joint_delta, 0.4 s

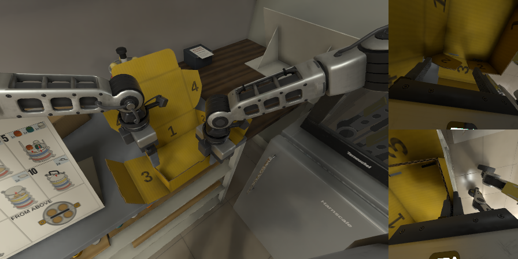R joints 88 31 -119 107 79 -62 -38, 381 -116 36, 0 1 -100, -90 -44 -1, 3. L joints 87 25 -107 99 -96 73 11, 420 75 84, 1 1 -100, -90 -44 -1, 99. Torso joints 468. Base. Head -10 50. Camera 115 -14 516, 63 -11 -77, -17 -98 0

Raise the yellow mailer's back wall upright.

R486468508451513498493498 L498498489525496489523499 T502 B500500500
